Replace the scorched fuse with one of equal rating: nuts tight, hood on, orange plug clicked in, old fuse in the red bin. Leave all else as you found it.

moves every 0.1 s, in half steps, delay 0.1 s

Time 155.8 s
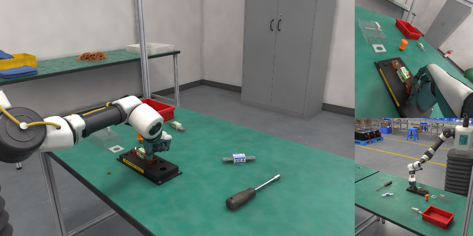C520 R473618473488598513522490597000t517537605i520557608m507544564r490541558l479540552e413558395

R494500501508440492500t501505497i500493496
R494500501503472497500t499500500i500499500m500500501l500500501
R495502498496510502500t500498500i500502500
R496500495492548506500t500498500i500503500
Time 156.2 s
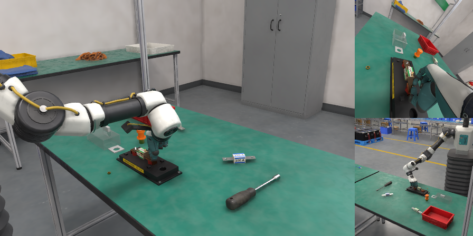C520 R473617473489598513482485597000t517536605i519557608m507544563r490541557l478540552e419554405

R495500493491568508500i500503501
R496496495493574509500t500500501
R495496498493574509500t500501500
R496496500492572508500
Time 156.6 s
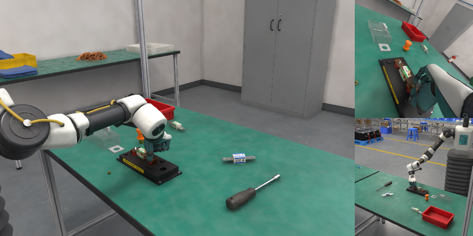C520 R473618472488599512526491596002t517535605i519560609m507544564r490541557l478540552e412559394

R496496502491574508500
R498496501491576508500
R497496499491578508500i500501499m500500501r500500501
R496498500489588511500t500499500i499501499m500499505r500498503l500500502
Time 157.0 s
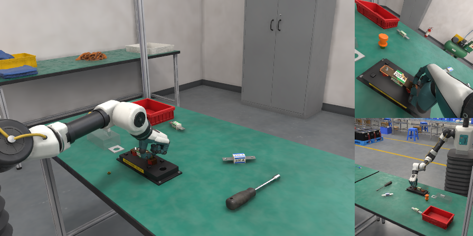C520 R472617472488598513573500568001t517535605i519560609m507544564r490541557l478540552e402566394

R496500500488598512500t500502501i499496499m499500510r500499509l501499507
R496500500486604513500t500503501
R494498502486606513500i500495500
R494498502489572509500t501500500i500501500m500500501
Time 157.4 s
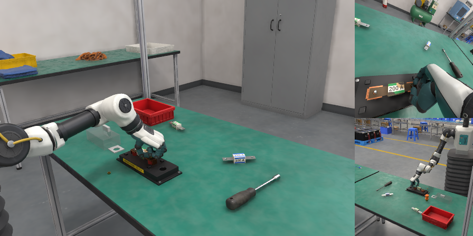C520 R472618472488598514599511504000t517537606i518558608m506543573r490540565l479539558e394570408

R496498502493530503500t502502498i501497498r500500499
Rt502507495i502492495m500500497r500500497l500500498
Rt501506496i501493496
Rt501507496i501492496m500500497r500500497l500500497
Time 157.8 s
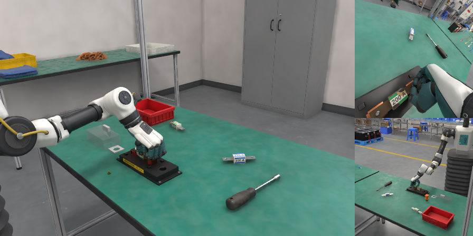C520 R471618472489599513595514471000t518536606i519557607m506544573r490540565l479539559e393570418

Rt501508496m500500497r500500497
Rt501509495i501492496m500500497r500500497l501501498
Rt501510495i502491496m500500497r500500497l501501498
Rt501511494i502490495m500500497l500501498
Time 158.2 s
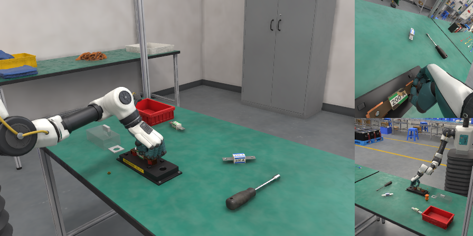C520 R472618472489599512595514471000t517536606i519557607m506544569r490540561l479540556e393570418

hold
Rt501512493i501489493m500500497r500501498l500500498
R496498500
R496498500504482498500
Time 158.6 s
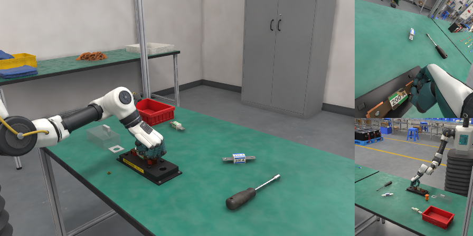C520 R472618472489599512595514471000t517537606i518557608m506544566r490540559l479541553e393570418

R497498499508442494500t502512493i503488493m500501498r499501499l500501499
R500498500511406489500
R498498501512394486500
R498498501512398486500r500501499l500501499
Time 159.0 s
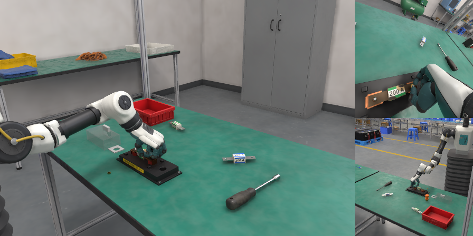C520 R472618472488599512599511510000t518537606i518557608m506545563r490541557l478541552e394570407

R496500502512410488500
R496500502511418489500
R494500502511422489500
R494500502509424492500
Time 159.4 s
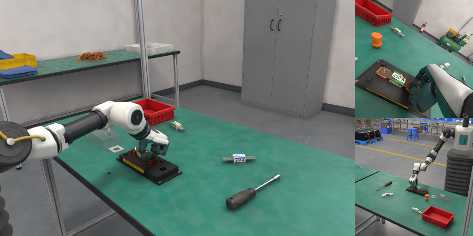C520 R473618472489599512570499571000t517537606i518557608m506545563r490542556l478542551e403565394

R494500502509424492500
R494500501509426492500
R492502501509426490500
R492502501509422490500t502510495r500501499
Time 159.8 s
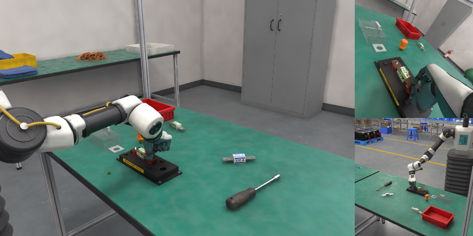C520 R473617473489599512522490597000t517538605i518558608m506545563r490542556l478542551e413558395

R492500501506440493500t501505498i501494497r500501500
Rt500499500i500501500r500499500
R492500497498514501500t500498500i500503500r500499500
R493500494493550505500t500498500
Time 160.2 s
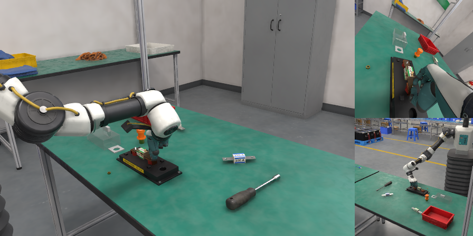C520 R473617473489599512482486597000t517537606i518557608m506545563r490542556l478542551e419554405

R496498495492570508500
R497494497492574508500
R497494499492574508500
R497494499492574508500
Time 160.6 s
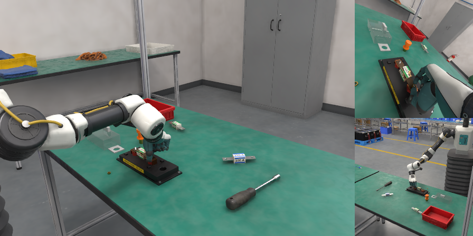C520 R472618472489599511527492596003t517535605i518561608m506545563r490542556l478542551e411559394

R497496499492574508500
R497498499492578508500m500499502r500500502l500499501
R496498500491582508500m500499505l501498503
R496498500489592511500t501499501m500499507r500499505l501497504
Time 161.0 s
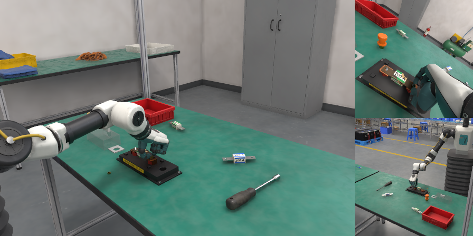C520 R472617472489599512575500567002t517535605i518560608m506544563r490542556l478542551e401566394

R496500502488600512500t501504501i500499500m500500509r500499509l501498507
R496500502486606513500m500500507
R496498502488602512500l500500504
R496498502490562507500r500500501
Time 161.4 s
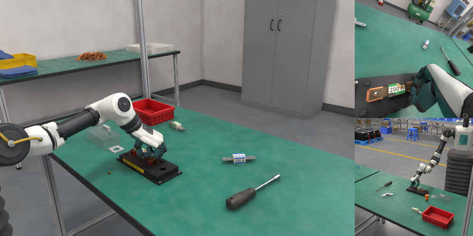C520 R471618472489599513599511499000t517537606i518560608m506543573r490540565l479539558e393571409

R498498501494514502500t500499499i500497499
R499500498502458495500t501501498i501495498m500500498r500500498l500500498
R501500497509416490500m500500497r500500497
R500498496511398489500t500503498m500500497r500500497l501500497
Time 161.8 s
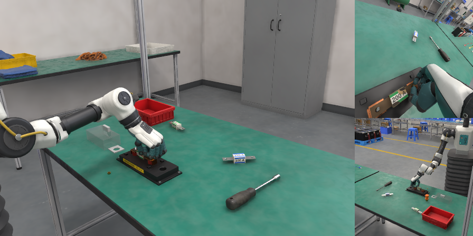C520 R472618472489599512598512486000t518537606i518558608m506543574r490540566l479539559e393570414

R499498498512396488500t500504498i501496498m500500497r500500497l501501498
R498498501512404488500i501495498l500501498
R497498503511414489500t500504498i500494497m500500498r500501498
R495496504509418490500t500505498i500493496m500500498r500501498l500500498
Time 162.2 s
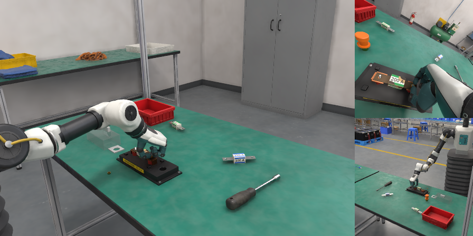C520 R472618472489599512583502556000t518538605i519559608m506543570r490541562l479540556e399568396

R494498502508422492500m500501498
R494498502508426492500t501505498i502492496m500501498r500501498
R494500502508426492500t501506497i502491495l500501499
R494500502510424493500m500500498
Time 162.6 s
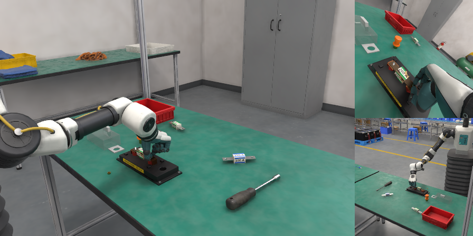C520 R473618472490599511537494593000t517538605i518558608m506544567r490542560l479540554e409561393

R494500501510422493500t501507497i501490495r499500499l500501499
R494498501508436492500t501504498i501494497r500500499
R492498501503468497500t500501500i500499500m500500501r500500501l500499500
R493498499498506501500t500498500i500502500r500500501l500499501
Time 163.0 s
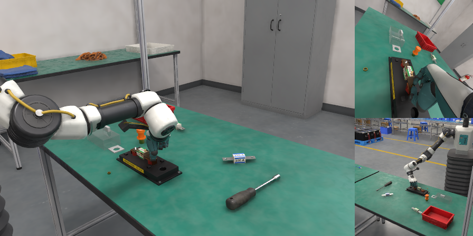C520 R473618473490599512485487598000t517538605i518558608m506544566r490542559l478541553e418555403

R494498496493544505500
R496498495492568508500
R497496497492576508500
R497494499492576508500
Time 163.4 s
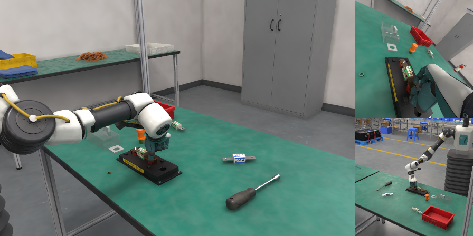C520 R472618472489599510510491599001t517536605i518561608m506544567r490542559l478540554e414558397

R498494501494576507500
R498496501494576507500
R496496500492578508500m500500501r500500501l501500501
R496496500491584508500t500499501m500499504r500499503
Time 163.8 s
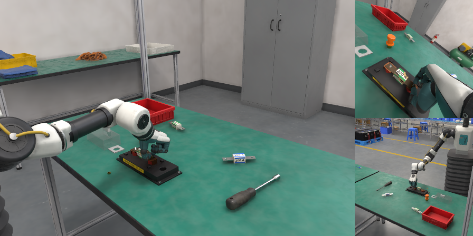C520 R472617472489599511562498578001t517536605i518561608m506544567r490542560l478540554e404564392

R496498500489592509500t501498501m500500505r500498503l500500503
R496498502489600511500t501503501m500500506r500499505l500499505
R496500502488604512500m500500504
R496498502488602512500t500504500
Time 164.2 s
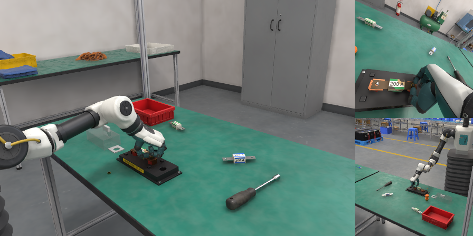C520 R472617472489599512597508521002t518535606i518561608m506544572r490540563l478540557e395570404

R496498502490568507500r500500501
R497496503494526502500t500499499i500498499
R498498501t501501498i501496498m500500498r500500499l501500499
Rm500500497r500500497l501500498
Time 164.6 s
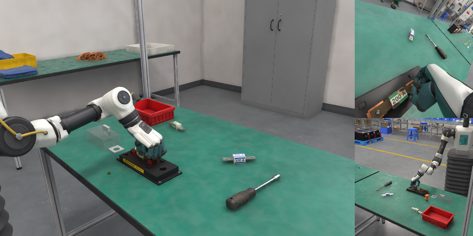C520 R471618472490599512595513471000t517538606i518560608m506543574r490540566l478539560e393570418

Rt500502499i500497499m500500497l501500497
Rt500504498i500497499m500500497r500500497
R498496501501480497500i500496499m500500497l500501498
R500498500506436493500t501505497i501495498r500501498l500501498
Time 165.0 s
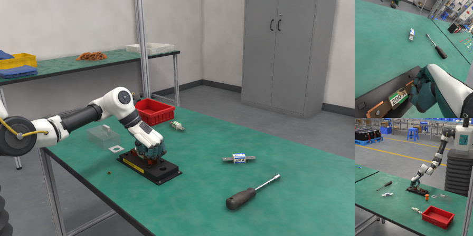C520 R471618472490599512595513471000t518537606i518558607m506543570r490540563l479539557e393570418

R500498500511404489500t501506497i501494498m500500498r500501498
R499498498512394488500t501507497i501494497r500501498l500501498
R500498500511398489500t501508496i502493496m500501498r500501498
R498498501511408489500i502492496
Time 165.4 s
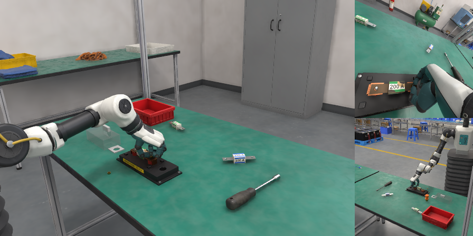C520 R472618472490599511595506531000t518538606i518558608m506544568r490541560l479540555e396570402

R497498503509418492500t501508496i502491495m500501498r500501498l500500499
R497500503509422492500t501509496i501490495l500500499
R494500502509424492500t501509495i501489494l500500499
R494500502508424492500
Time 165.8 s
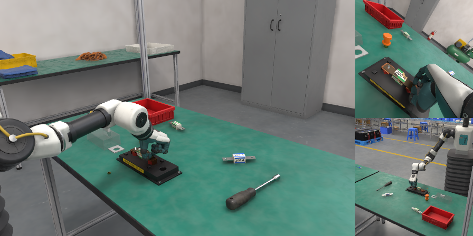C520 R473618472490599511556497583000t517538605i519559608m506545565r490542558l478541553e405563393

R496502502508424492500t502510494i502488493m500500498r499500499l500501499
R496502502508424492500
R494500502508426492500t502509496i502490495
R494500502505452496500t501503498i501496498m500500501r501500500
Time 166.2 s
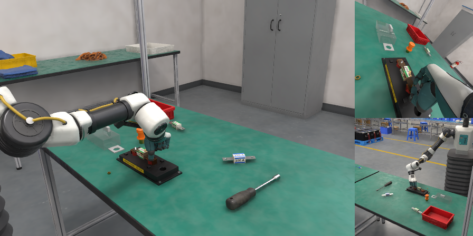C520 R473617473491599511502489599000t517538605i518558608m506545564r490542557l478542552e415557398

R494500501500486500500t500499500i500501500l500499501
R493500499494526502500t500498500i500502500
R494498496492560506500
R496496495492574508500
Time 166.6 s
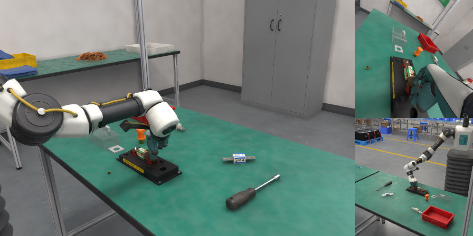C520 R473618473490599510489489599000t517537605i518559607m506545565r491542557l478541553e417555402

R497494497494576507500
R497494499494576507500
R497496499494576507500
R497496499492578506500
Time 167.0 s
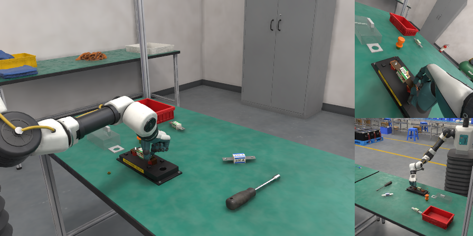C520 R472617472490599511545495589002t517536605i518561608m506545565r491542557l478541553e408562392

R497496499490580507500
R496498502491586508500m500500501r500500501
R496498502491596508500t500499501m500499505r500498503l501499503
R496500500489604509500t500504501i500495500m500499509r499498508l501498507
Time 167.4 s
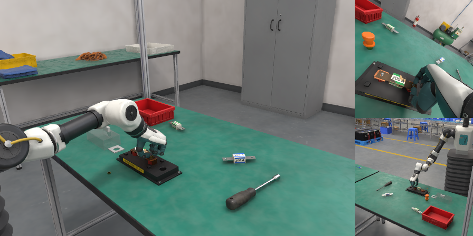C520 R472617472490599511588504548002t517536605i518560608m506545565r491542558l478541553e398569398

R496500500488606512500m500499508
R496498502489588509500i500501500
R496498502493544503500t500498499i500499499
R498498501497490499500t502502497i501495497m500500499l500500499
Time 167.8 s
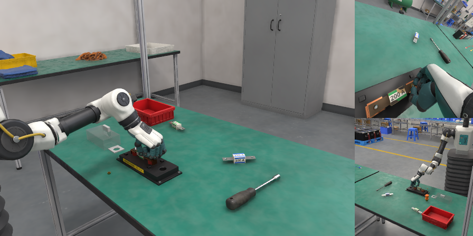C520 R471618472490599512596512476000t516538607i518558608m507543574r490540565l479539560e393570416

R502498499504438494500t501501498i501495498m500500497r500500498l501500498
R501498497509406490500t501502499i501495498r500500497l501500497
R500496500511398489500t501504498m500500497
R498496501509398490500i501495498m500500497r500501498l500501498
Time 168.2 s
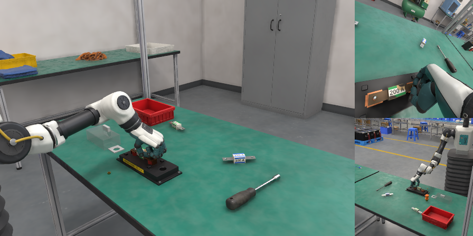C520 R472618472491599511599508511000t518537605i519557608m507543572r490540564l479539558e394571407

R496498502509408490500t500505498i501494497r500501498l500501498
R497498503509414492500i501493496m500500498r500501498
R494498502509418492500t501505498i501492496m500501498r500501498l500501498
R494498502508422492500t502506497r500501498
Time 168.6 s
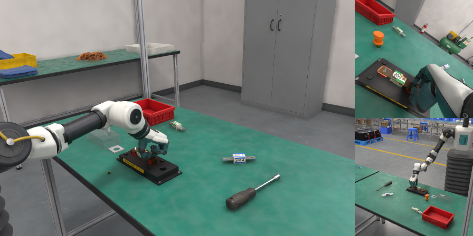C520 R472618472491599510568499573000t517537605i518558608m507543569r490541561l479540555e402565394

R496500502507424495500i502491495m500500498
R494500502508424494500t502507497i502490495r500500498l500500499
R494500501508422492500i502490494m500500498
R494498501508424492500i502491495
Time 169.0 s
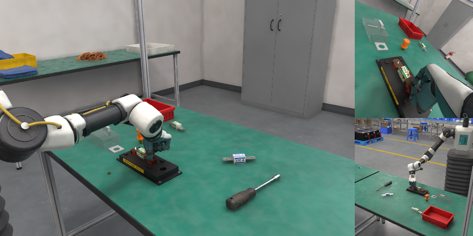C520 R473618473491599510517492598000t517538605i518558608m507544566r490542559l478541554e413559396

R492498501505450496500t501502499i501497498m500501500r500500501
R492498501500484500500t500499500i500501500m500500501l500500501
R492500497497526503500t500498500i499502500
R494500496494558507500
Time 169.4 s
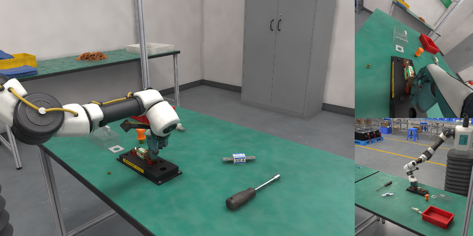C520 R473617473491599510482489598000t516537605i519558608m507545566r490542559l478541553e418555404

R496498495492574508500
R497496497492576508500
R497496499494576507500
R497498499493576505500
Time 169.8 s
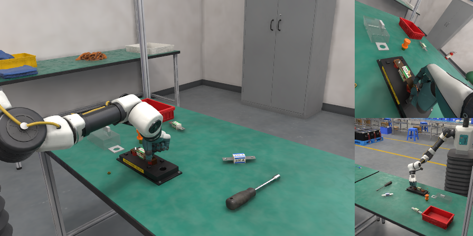C520 R472618472490599509531494595002t517536605i518560608m507544566r490542559l478541554e410560394

R496498500492580506500
R496498500492582508500
R496496500492586508500
R497496499491594508500
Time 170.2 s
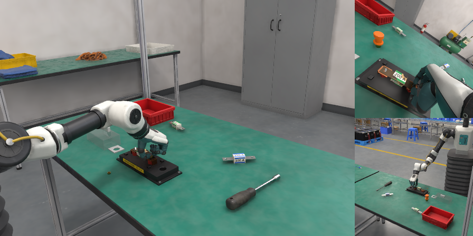C520 R472618472490599510579501561002t517536605i518560608m507544566r490542559l478541554e400567396

R496498500489604509500t501504501m500499508r500499507l501498505
R494498502487608510500
R494496502489590509500r500499505l501499504
R496496502493548505500t500497500
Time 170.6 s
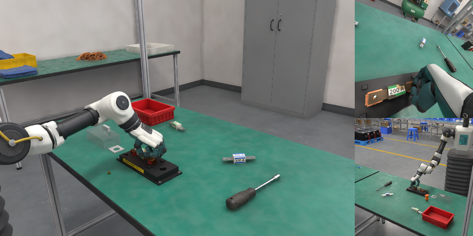C520 R471618472491599511599510492000t517538606i518560608m507543572r490541565l479539558e392571412

Rt501500498i501496498m500501500r500500499
Rt501501498m500500498r500500497l500501498
Rt501503498i501496498m500500497
Rt500503499r500500497l500500498
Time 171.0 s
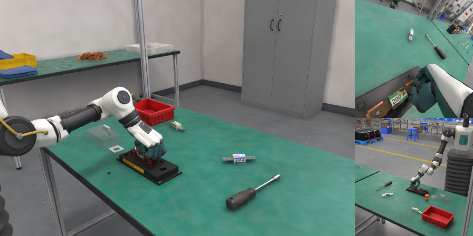C520 R471618472491599510595512471000t518537605i519558607m507544573r490540565l479539559e392570418

R498496501499496498500t500504499i500497499m500500497r500501498l500500498
R498496501505460496500t500504498i500496498r500501498
R500498500508416492500t501505498i501495498m500500498r500501498l500501498
R500498500509398490500t501506497i501494497m500501498
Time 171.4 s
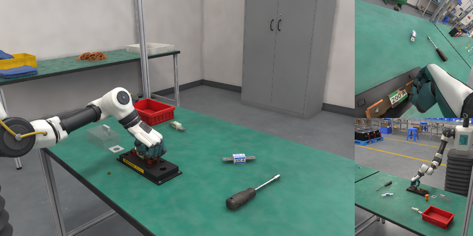C520 R471618472491599510598511483000t517537606i518558607m507543569r490541562l478540556e392570415

R500498500511396489500r500500498
R499498503511404491500t501507497i501492497m500500498l501500499
R497498503509412492500i501492496
R497498503508418492500t502508496i502491495m500500498r500501499l500500499
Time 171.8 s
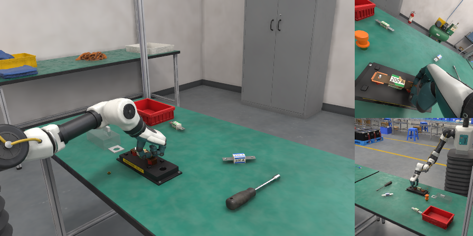C520 R472618472491599510583502556000t517538605i518558608m507544567r490541560l478540554e399568397

R495500504508422492500
R494500502508424494500t502509495i502489494r499501498l500501498
R494500502507424495500
R494500502506424493500t502510495i502488493m500501498
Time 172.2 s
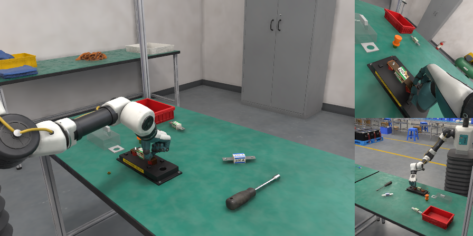C520 R473617472491599510537494593000t517538605i518558608m507544565r490542558l478541553e409561393

R493500503508422492500
R493500503507436495500t501506497i501493496m500500499
R492500501504468498500t500501500i500499500m500499501
R491500499499508503500t500498500i500502500m500499502
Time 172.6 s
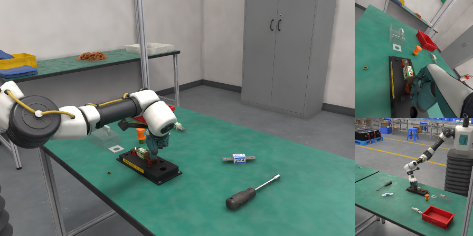C520 R473617473492599510484489598000t517538605i518558608m507545564r490542557l478541552e418555403

R492500497493546505500
R494500496492568506500
R497498497494576507500
R497496499494576507500
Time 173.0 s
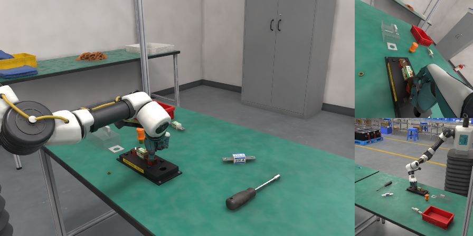C520 R472618473491599509510492599001t516536605i518560608m507544566r490542557l478541552e413558397

R497496499494576507500
R497496499493578505500
R497498499492580506500
R497498499492584508500
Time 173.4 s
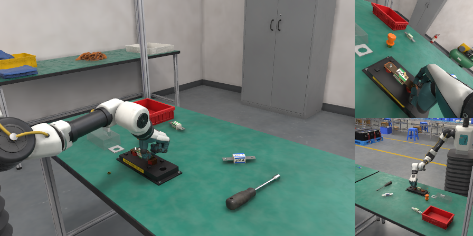C520 R472617472491599510562498578001t516536605i518561608m507544566r490542557l478541552e404565393

R497498499492592508500
R496498500491600508500t501504501i500495500m499500509r501498509l501498508
R496498500489604509500
R496496502487602510500i500501500r500499507
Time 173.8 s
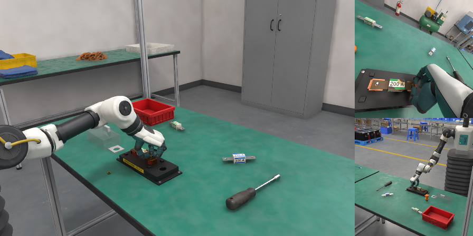C520 R472618472491599511598507521000t517537606i518560608m507544568r490541559l479540554e394571404

R494496502492568506500t501501499i501498499l500500501
R496498502496520502500t502505496i502494496m500500498r500500498l500500498
R499500498501462497500m500500497r500500497
R502498499506416493500t501506497i501493497m500500497r500500497l500500497
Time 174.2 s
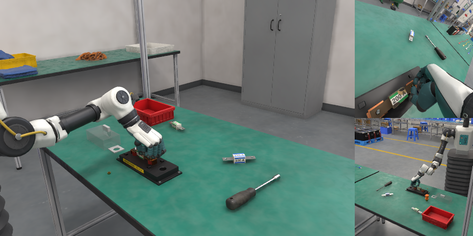C520 R471617472492599510595511472000t517538606i519558608m506544574r490540566l479539559e392570418

R500498500509398490500t501507497i500493497m500500497r500500497
R500498500509396490500t501507496i500492496m500500497r500500497l500500498
R499498503509404490500t502508496m500500497r500500497l501501498
R497500503508414492500i502491495m500500497l501501498
